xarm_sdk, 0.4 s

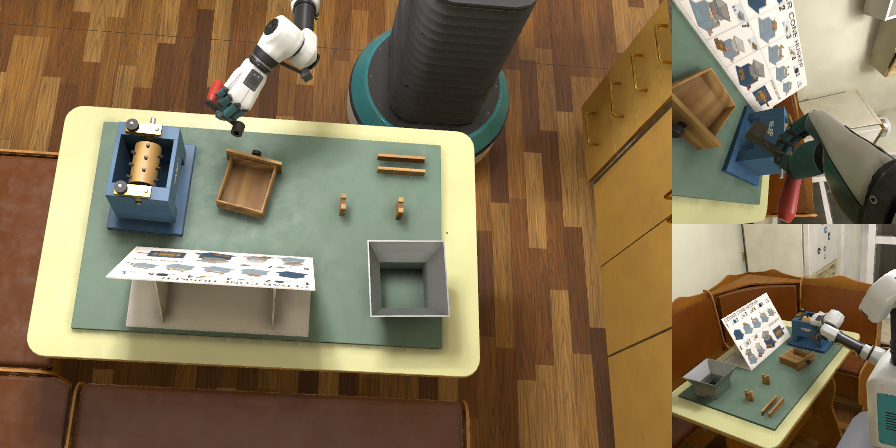R 548 -624 198, 14 -62 -77, 95 -13 28, 1, tips 15 38 124, 23 55 125, 6 54 126, -10 43 56, -22 42 51. Base. Camera 1401 -451 1817, -35 6 -94, -5 100 8
arm.set_servo_cartesian([547.6, -623.9, 198.3, 160.0, 35.1, 70.3])
arm.set_gripper_position(9)
arm.move_thumb(15.4, 38.3, 123.7)
arm.move_index(23.5, 54.6, 125.0)
arm.move_middle(6.4, 54.1, 125.6)
arm.move_ring(-10.5, 43.2, 55.6)
arm.move_little(-22.2, 42.1, 50.8)
base.move(0.0, 0.0, 0.0)

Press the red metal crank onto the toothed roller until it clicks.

arm.set_servo_cartesian([547.1, -623.4, 161.0, 160.0, 35.2, 70.3])
arm.set_gripper_position(0)
arm.move_thumb(21.6, 83.3, 93.7)
arm.move_index(17.9, 29.6, 111.1)
arm.move_middle(3.9, 29.6, 109.5)
arm.move_ring(-10.7, 43.5, 55.5)
arm.move_little(-21.7, 42.1, 50.7)
base.move(0.1, 0.1, 0.0)
